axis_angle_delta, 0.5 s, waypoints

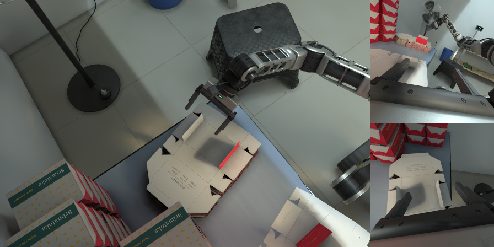R 521 -541 724, 69 0 -72, 25 -94 23, 110. L 316 64 672, 17 -98 -7, -97 -18 14, 110. Camera 725 -189 1636, -15 -37 -92, -82 56 -10

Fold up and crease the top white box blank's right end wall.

right position: -0.9 0.6 1.3; rotation: 0.93 0.37 0.01 1.4
